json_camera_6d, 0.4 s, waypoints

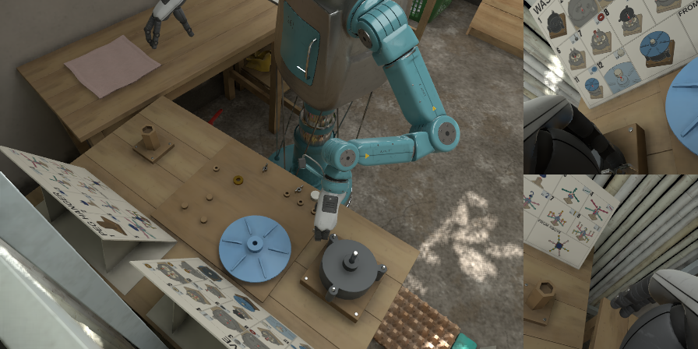R -266 -404 1104, -1 58 81, -88 38 -28, 96, tips 15 -12 123, 21 106 124, 4 106 125. L 148 150 961, -2 60 80, 16 -79 59, 2, tips 15 -35 124, 16 -59 125, 6 -44 63. Camera 973, 1 -58 -81
{"right": {"position": [-0.266, -0.404, 1.104], "rotation": [0.475, 0.716, -0.511, -0.880, 0.381, -0.284], "gripper": 0.096, "thumb": [0.015, -0.012, 0.123], "index": [0.021, 0.106, 0.124], "middle": [0.004, 0.106, 0.125]}, "left": {"position": [0.148, 0.150, 0.961], "rotation": [-0.987, -0.135, 0.083, 0.158, -0.789, 0.594], "gripper": 0.002, "thumb": [0.015, -0.035, 0.124], "index": [0.016, -0.059, 0.125], "middle": [0.006, -0.044, 0.063]}}

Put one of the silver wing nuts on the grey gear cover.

{"right": {"position": [-0.266, -0.404, 1.104], "rotation": [0.474, 0.717, -0.511, -0.881, 0.380, -0.283], "gripper": 0.096, "thumb": [0.015, -0.012, 0.123], "index": [0.021, 0.106, 0.124], "middle": [0.004, 0.106, 0.125]}, "left": {"position": [0.162, 0.202, 0.882], "rotation": [-0.990, -0.122, 0.065, 0.137, -0.787, 0.602], "gripper": 0.000, "thumb": [0.016, -0.045, 0.121], "index": [0.018, -0.050, 0.122], "middle": [0.006, -0.044, 0.063]}}
